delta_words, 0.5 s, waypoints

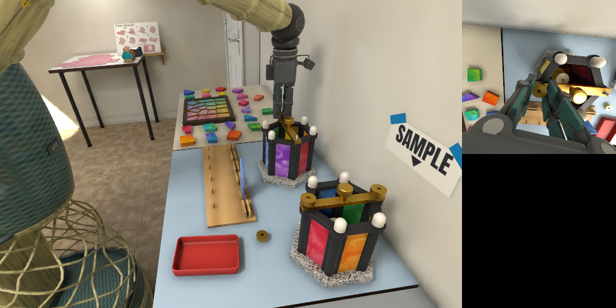R 134 305 716, 0 100 0, -8 0 -100, 24. Camera 480, -3 53 85, 100 5 0

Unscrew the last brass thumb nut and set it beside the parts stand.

R right 1 near 1 ccw 64 close 9
